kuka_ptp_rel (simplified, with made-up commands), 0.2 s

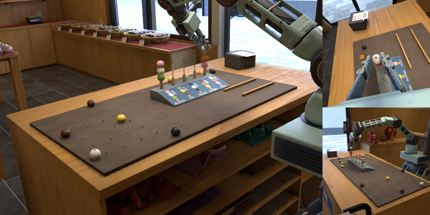R joints -14 52 -30 55 -20 72 89, 682 -188 186, 3 -68 -73, -100 -4 -1, 26. Torso joints 300. Base. Camera -357 881 468, 73 -58 -35, -63 -77 -5

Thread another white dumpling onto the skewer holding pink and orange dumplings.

PTP_REL {A1 -0.15, A2 0.34, A3 -0.03, A4 0.87, A5 0.00, A6 -0.97, A7 0.61}
GRIP(21.7)
